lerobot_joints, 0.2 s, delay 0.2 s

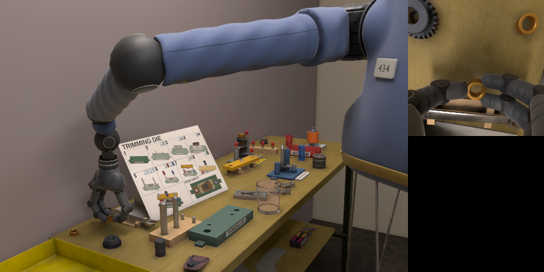R joints 86 -3 110 94 68 -7 -127, 647 -658 26, 2 -3 -100, 58 -81 3, 17, tips 0 -22 157, 15 17 160, -15 18 160. Torso joints 874. Base. Camera 872 623 573, -39 -90 -22, -92 40 -3
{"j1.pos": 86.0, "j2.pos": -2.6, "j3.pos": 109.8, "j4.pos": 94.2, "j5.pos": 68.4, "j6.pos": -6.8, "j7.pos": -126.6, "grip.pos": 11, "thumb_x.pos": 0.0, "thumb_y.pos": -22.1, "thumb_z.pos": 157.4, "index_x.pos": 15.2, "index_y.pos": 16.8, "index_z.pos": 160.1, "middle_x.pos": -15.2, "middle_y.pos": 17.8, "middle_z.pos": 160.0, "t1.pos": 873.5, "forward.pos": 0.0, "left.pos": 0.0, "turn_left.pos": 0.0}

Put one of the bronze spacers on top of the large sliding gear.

{"j1.pos": 91.3, "j2.pos": -7.8, "j3.pos": 104.7, "j4.pos": 104.9, "j5.pos": 67.8, "j6.pos": -8.1, "j7.pos": -129.6, "grip.pos": 1, "thumb_x.pos": 0.0, "thumb_y.pos": -15.7, "thumb_z.pos": 154.9, "index_x.pos": 15.2, "index_y.pos": 11.1, "index_z.pos": 156.7, "middle_x.pos": -15.2, "middle_y.pos": 11.0, "middle_z.pos": 156.8, "t1.pos": 876.5, "forward.pos": 0.0, "left.pos": 0.1, "turn_left.pos": 0.0}
